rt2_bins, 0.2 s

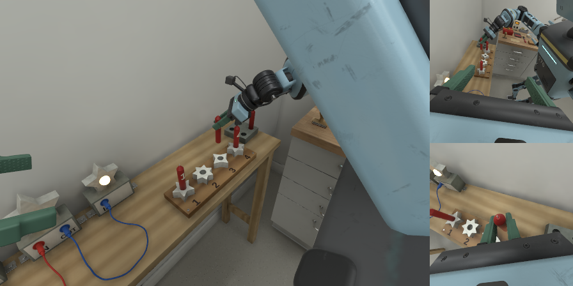R 583 -252 152, 64 32 -70, 45 -89 0, 20. L 494 250 369, -16 -90 -40, -99 17 1, 110. Base. Camera 218 255 566, 47 -63 -62, -81 -59 -1

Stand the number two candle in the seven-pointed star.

0 125 142 128 128 129 159 222 128 128 128 128 128 128 0 128 128 128
